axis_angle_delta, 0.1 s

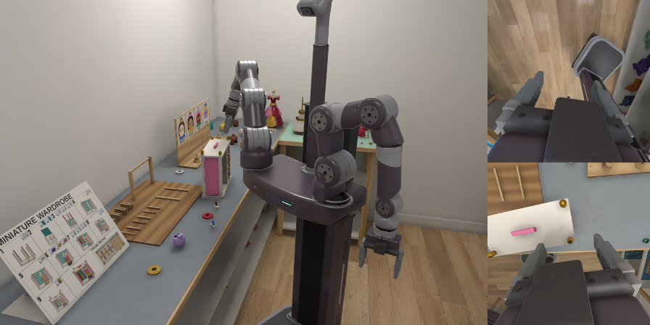R -140 -636 292, 18 -20 -96, -74 -67 0, 94. L 43 374 107, 0 0 -100, 33 -94 1, 94. Base. Camera 989 863 867, -59 -71 -38, -77 64 -1

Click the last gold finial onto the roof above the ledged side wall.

right position: 0.0 0.1 0.8; rotation: 0.44 -0.14 0.88 0.2
left position: 0.0 0.0 0.0; rotation: -0.96 0.28 0.06 0.1
base: 0.0 0.0 0.0
